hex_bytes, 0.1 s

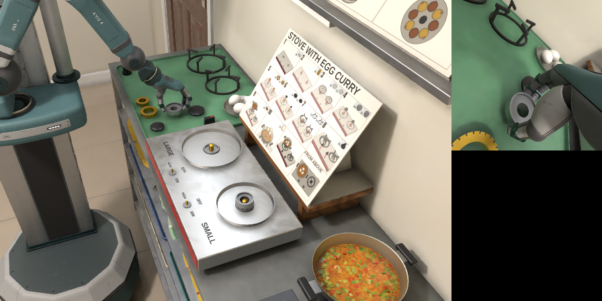R -175 851 1278, 0 100 0, 96 0 29, 52, tips 15 14 124, 21 80 125, 4 81 125. Base. Camera 887, 0 63 77, 100 0 0

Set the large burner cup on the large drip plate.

7EF7FE7998008008009CC800800800800800800800800800800800800
